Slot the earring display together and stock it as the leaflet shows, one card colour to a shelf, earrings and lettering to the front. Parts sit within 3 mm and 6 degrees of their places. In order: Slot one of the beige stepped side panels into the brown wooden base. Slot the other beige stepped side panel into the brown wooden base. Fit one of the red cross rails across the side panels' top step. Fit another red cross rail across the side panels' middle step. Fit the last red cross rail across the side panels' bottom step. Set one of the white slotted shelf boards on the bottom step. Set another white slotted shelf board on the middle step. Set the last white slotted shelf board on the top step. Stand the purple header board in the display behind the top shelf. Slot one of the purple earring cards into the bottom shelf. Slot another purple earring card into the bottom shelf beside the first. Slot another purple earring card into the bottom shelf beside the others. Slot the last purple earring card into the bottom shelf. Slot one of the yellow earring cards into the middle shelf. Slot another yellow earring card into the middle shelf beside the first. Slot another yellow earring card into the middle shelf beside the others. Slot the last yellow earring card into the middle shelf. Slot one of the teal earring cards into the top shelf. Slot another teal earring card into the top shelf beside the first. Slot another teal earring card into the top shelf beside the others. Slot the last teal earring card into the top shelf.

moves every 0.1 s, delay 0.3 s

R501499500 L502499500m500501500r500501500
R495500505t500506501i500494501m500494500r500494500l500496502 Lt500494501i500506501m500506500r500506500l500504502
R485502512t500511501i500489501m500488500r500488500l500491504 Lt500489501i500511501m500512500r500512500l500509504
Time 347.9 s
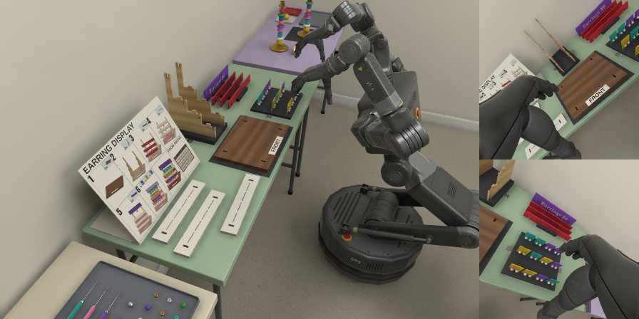C541 R570678612500600500414500552096t515488623i521606624m504606625r487607622l472604602e629655663 L557666520500600500586500448096t515512623i521394624m504394625r487393622l472396602e619672472

R476509523499499502500t500511501i500488501m500488500r500488500 L501498501t500488501i500512501m500512500r500512500
R471519533499497504500t500512500i500488500m500488500r500488500 Lt500487500i500512500m500512500r500512500l500504502
R476526542498494507500t500512500i500489500m500488500r500488500l501494503 Lt500488500i500511500m500512500r500512500l501506503
R487529547497491510500t500512500i500489500m500488500r500488500l501490503 Lt500488500i500511500m500512500r500512500l501510503
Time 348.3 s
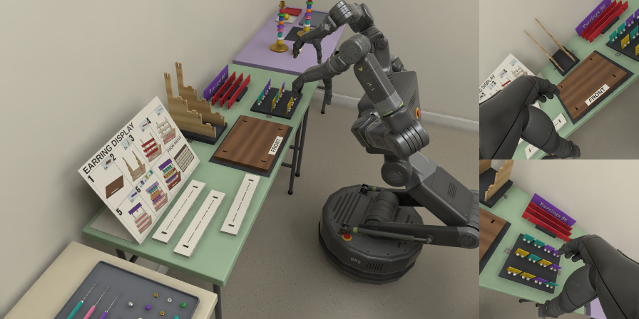C541 R565679614500600500414500552086t515496624i521597626m504598625r488598622l472598605e629656664 L557666520500600500586500448086t515504624i521403626m504403625r488402622l472402605e619672472

R504528548496489513500t500512500i500489500m500488500r500488500l501485502 Lt500488500i500511500m500512500r500512500l500515502
R518524545496487514500t500511500i500489500m500488500r500488500l500486501 Lt500489500i500511500m500512500r500512500l500514501
R529520540496486515500t500510500i500488500m500488500r500489500l500489500 Lt500490500i500512500m500512500r500512500l500511500
R535517537495486515500t500509500i500494500m500495500r500495500l500495500 Lt500491500i500511500m500510500r500510500l500512500
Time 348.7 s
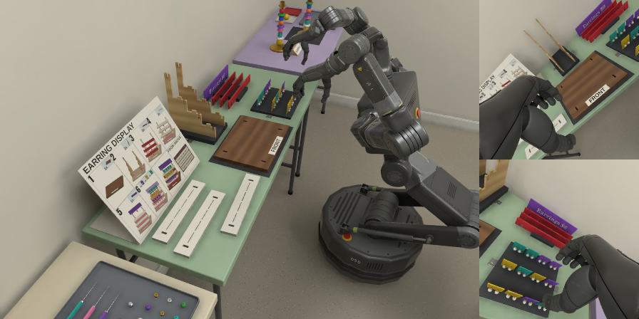C541 R557689631490599497410493544057t515510624i521583626m504583625r488583622l473588609e629666679 L557666520500600500586500448056t515489624i521417626m504418625r488417622l473412609e619672472

R539516534495486515500t500502500i500496500m500496500r500496500l500496500e562543547 Lt500492500i500506500m500505500r500505500l500504500
R541514533495486515500t500503500l500497500 Lt500497500i500503500m500503500r500503500l500505500
R542514532496486515500t500503499i500496499m500497499 Lt500501500i500502500m500501500
R542514533495486515500t501512497i500493498m500496499 Lt500493498i500505499m500503499
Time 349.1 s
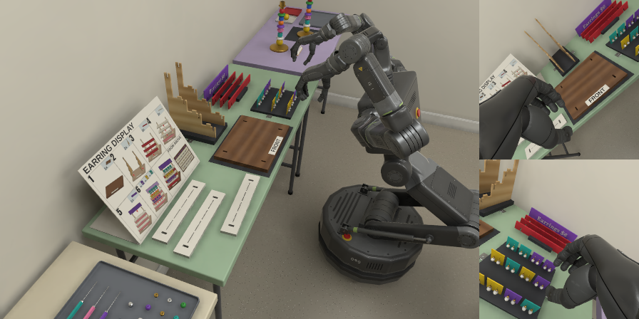C541 R565696645474596488407478529034t515521624i521571626m504571625r488572622l473575609e646681704 L557666520500600500586500448033t515478624i521430626m504430625r488430622l473426609e619672472

R541515533495486515500t500501500i500501500m500501500 Lt500498500i500501500m500501500
R541515533495486514500i500503501m500501501 Lt500493499i500503499m500502500
R535518528496489512500 Lt500502501i500498500m500499500
R526522521497492510500
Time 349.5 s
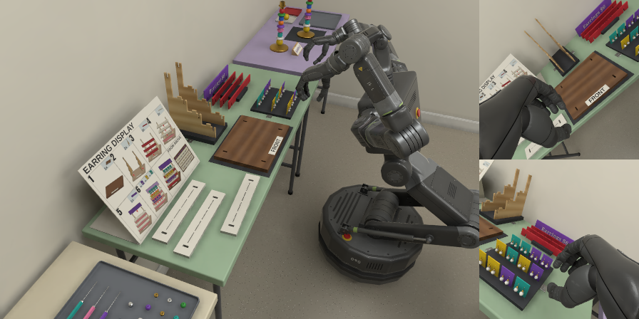C541 R582703658456586474410458511022t516529623i521565624m504567625r488570622l473572609e675701717 L557666520500600500586500448022t515472624i521436625m504434625r488433622l472431609e619672472

R514519512498495506500 Lm500499500
R506510505 Lt500501500
R501502501
hold
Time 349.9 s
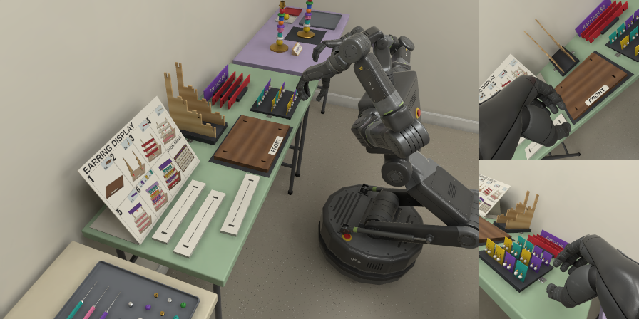C541 R594711668448577463417444502029t515525624i521569626m504569626r488570622l473572609e706714713 L557666520500600500586500448023t515472624i521434625m504434625r488433622l472431609e619672472

hold
hold
hold
R501499499
hold
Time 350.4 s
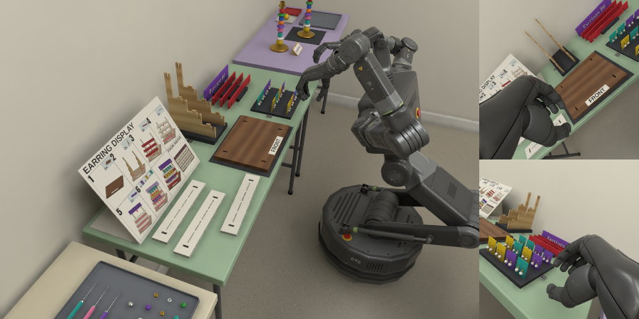C541 R595712669448576462417444501029t515525624i521569626m504569626r488570622l473572609e710715711 L557666520500600500586500448024t515473624i521434625m504434625r488433622l472431609e619672472

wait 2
R501495499 L503495499e497500497
R502487499501500501500e501491499 L504488498500500501500e492497493
R503478498e502483498 L505480497501500501500e489489489
R503472498e502478497 L504474497501500501500e490481489
R503468499e499477498 L503469498e492474492
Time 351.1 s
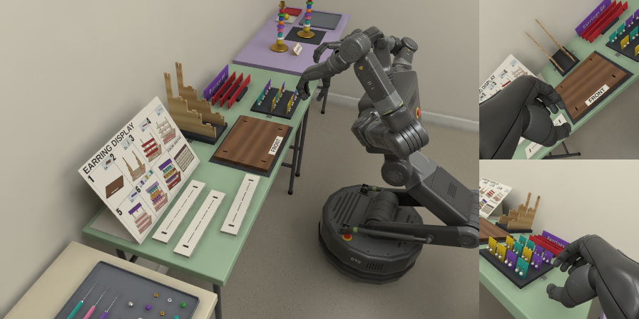C541 R595711668448576462417444501029t515525624i521569626m504569626r488570622l473572609e710714711 L557665520500600500586500448024t515473624i521434625m504434625r488433622l472431609e619672472

R501471500500500500500e498479498 L501471499e494473494
R500476501e500480498 L500476501e496475494
R499478501e500480497 L499478501e498475494
R500478500e499481497 L499477501e498474495
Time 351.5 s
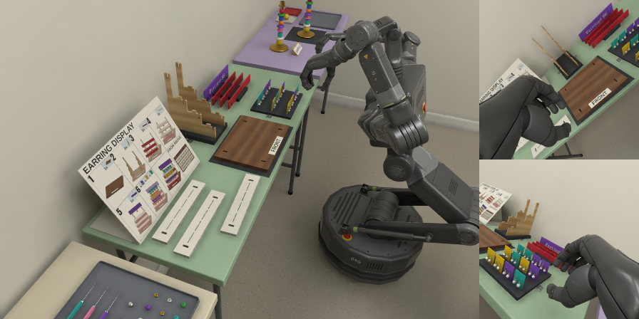C541 R596699668447576463418443500029t515525624i521569626m504569626r488570622l473572609e710706710 L559654519499600501586502448024t515473624i521434625m504434625r488433622l472431609e615665468

R500480500e499483497 L499478501e498475495
R499480501e497485497 L498479501e497475496
R498482502e497487497 L497482502499500499500e496477495
R498488502499500499500e498490497 L496487502e494482495
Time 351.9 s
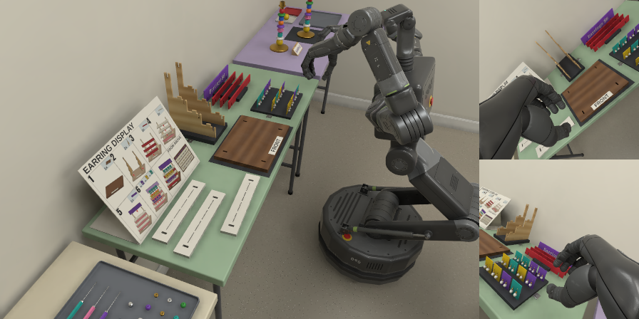C541 R596691668447576463418443500029t515525624i521569626m504569626r488570622l473572609e710699710 L559645519499600501586501448024t515473624i521434625m504434625r488433622l472431609e614655466

R498497501e497498498 L497495503e494492496
Re497503499
hold
hold
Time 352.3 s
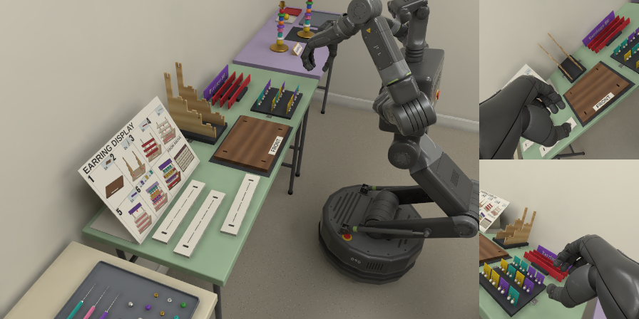C541 R596685668447576462418443500029t515525624i521569626m504569626r488570622l473572609e709693708 L558639519500600500586500448024t515473624i521434625m504434625r488433622l472431609e613646464

hold
hold
B501504501
R500499501 B503513502
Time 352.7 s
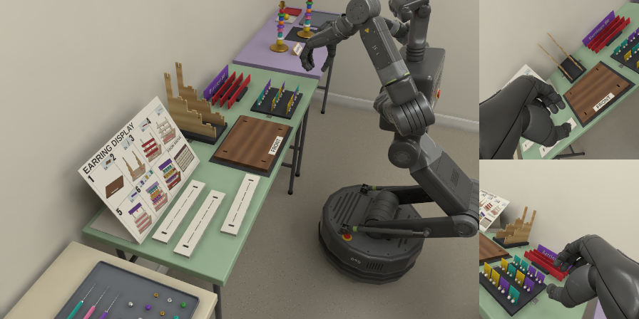C541 R595685668448576462417444501029t515525624i521569626m504569626r488570622l473572609e709694708 L557639520500600500586500448024t515473624i521434625m504434625r488433622l472431609e612646464

B505525504
B507537506
B509547507
B511554508
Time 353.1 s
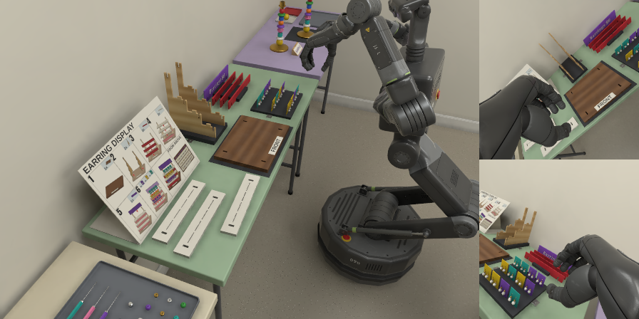C541 R593685666447576462418443501029t515525624i521569626m504569626r488570622l473572609e707694707 L556639518499600500586500449024t515473624i521434625m504434625r488433622l472431609e611645462

B512560509
B513561510
B512559509
B511554508
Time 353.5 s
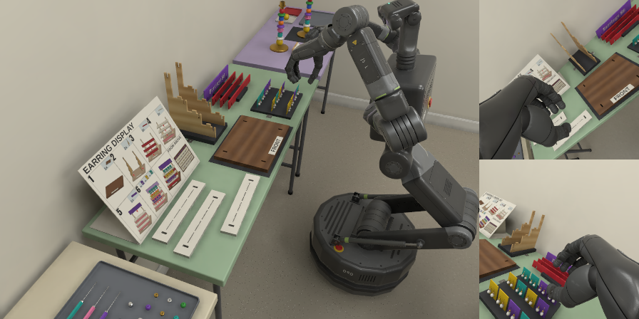C541 R576685648448576461418443498029t515525624i521569626m504569626r488570622l473572609e691694693 L542639498500600500587500451024t515473624i521434625m504434625r488433622l472431609e600646446

B510548507
B508539507
B505528505
B503516503
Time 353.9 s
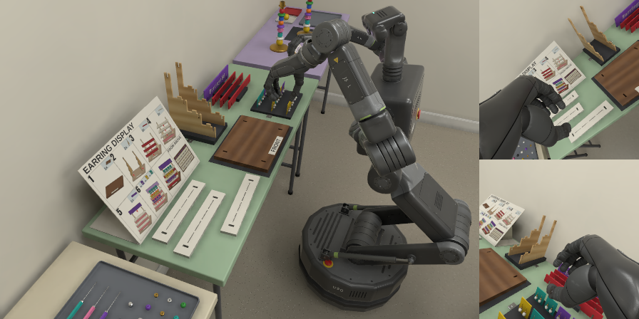C541 R556685626450576460417444496029t515525624i521569626m504569626r488570622l473572609e670694674 L526640475500600500588500453024t515473624i521434625m504434625r488433622l472431609e586645425

hold
hold
hold
hold
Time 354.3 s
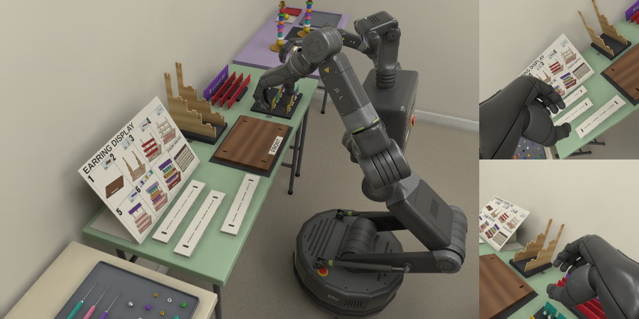C541 R548685616450576459417444495029t515525624i521569626m504569626r488570622l473572609e660694664 L520640466500600500589500454024t515473624i521434625m504434625r488433622l472431609e579645414

hold
hold
hold
hold
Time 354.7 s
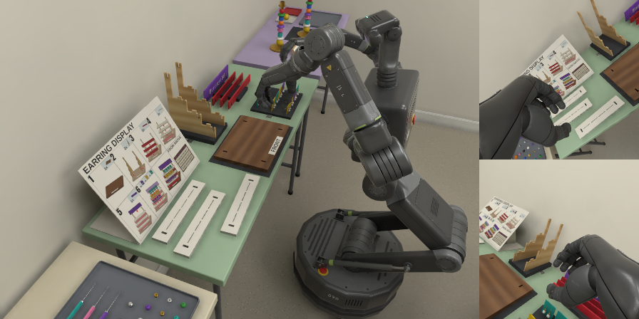C541 R549685618450576459418443495029t515525624i521569626m504569626r488570622l473572609e660694664 L521639467500600500589500454024t515473624i521434625m504434625r488433622l472431609e579645414

hold
L499500500
L496502497501501500500
L491505494502502501500
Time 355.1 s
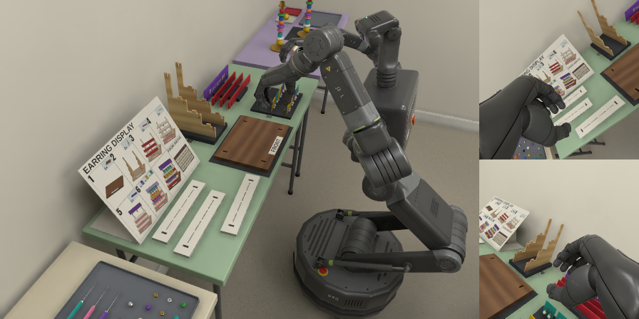C541 R549685617450576459418444495029t515525624i521569626m504569626r488570622l473572609e659694664 L521639466500600500589500454024t515473624i521434625m504434625r488433622l472431609e579646414

L486508490503504501500
L481512488504505501500e489519494
L476516487505507501500e486524493
L471521487505508502500e481528494
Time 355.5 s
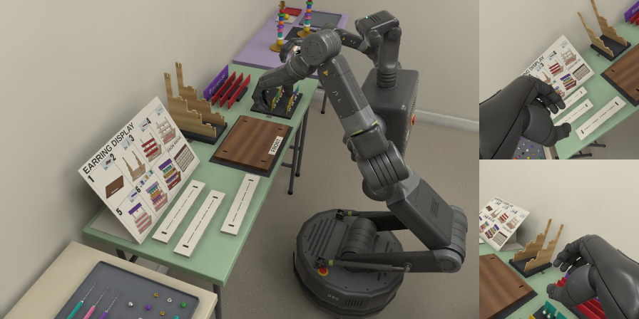C541 R549685617450576459418443495029t515525624i521569626m504569626r488570622l473572609e660694664 L519641465499600502588502452024t515473624i521434625m504434625r488433622l472431609e578647413

L465526488505509503500e476534495
L461532492505511504500e473538498
L457537498505513504500e468541502
L455541505505514505500e465543506
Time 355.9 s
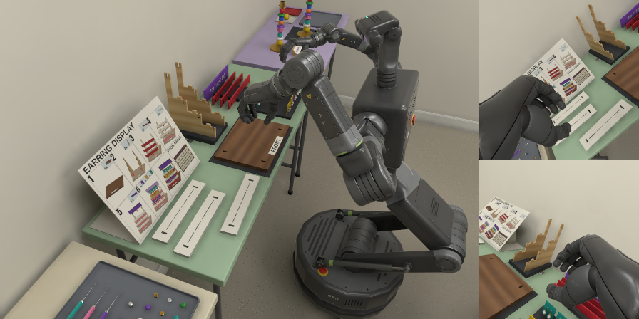C541 R549685617450576459418443495029t515525624i521569626m504569626r488570622l473572609e660694664 L509648460498600509583507444024t515473624i521434625m504434625r488433622l472431609e572657411

L453544514503515505500e462542512
L452545526502517506500e459541518
L452547537501518507500e457539525
L454545549500520509500e456536532
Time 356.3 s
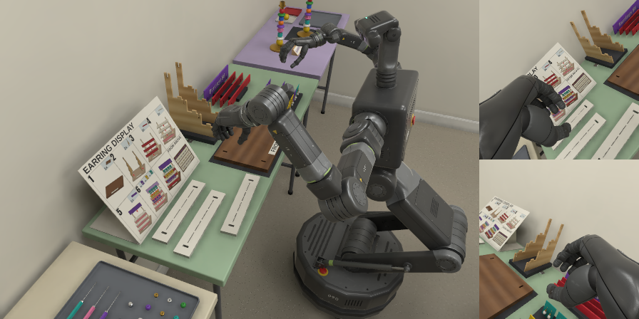C541 R549685617450576459418443495029t515525624i521569626m504569626r488570622l473572609e660694664 L491663460494598517571516431024t515473624i521434625m504434625r488433622l472431609e560673411

L458542559498521511500e456531538
L463537569497522512500e458525543
L469533577496522513500e460520547
L475527583495523514500e463515551
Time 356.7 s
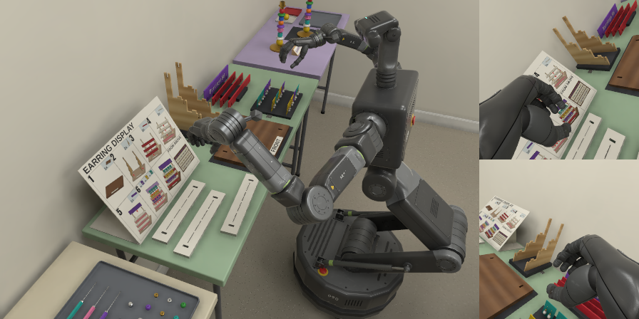C541 R549685617450576459418444495029t515525624i521569626m504569626r488570622l473572609e660694664 L472682475490597520549523416024t515473624i521434625m504434625r488433622l472431609e543688421

L482521585494523516500e467510553
L489515584493522517500e472505553
L496511582493522517500e476501551
L500506578494521517500e480498550
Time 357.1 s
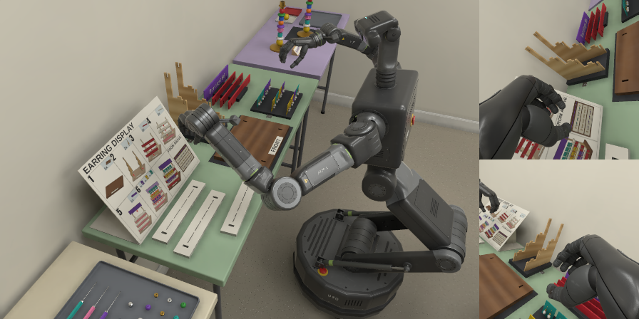C541 R548685617450576459418444495029t515525624i521569626m504569626r488570622l473572609e660694664 L459695506479596519516522404024t515473624i521434625m504434625r488433622l472431609e526697439

L504503572494519517500e485496546
L507500565494517516500e489493542
L509499556494515514500e492493537
L509497546496513512500e494494531
